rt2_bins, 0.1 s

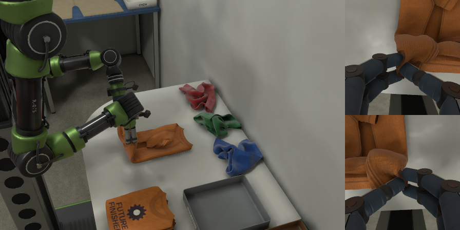R 309 -51 143, 1 3 -100, 0 -100 -3, 0, tips 0 -5 142, 12 7 145, -12 6 145. L 307 103 144, 1 -4 -100, 1 -100 4, 0, tips 0 5 141, 12 -8 145, -12 -5 144. Base. Camera 147 -1087 1152, 23 72 -65, 95 -30 0

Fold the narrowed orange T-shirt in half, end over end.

0 130 129 128 128 128 128 255 128 128 128 128 128 128 128 128 128 130 128 128 127 130 128 255 128 128 128 128 128 128 128 128 128 128 128 128
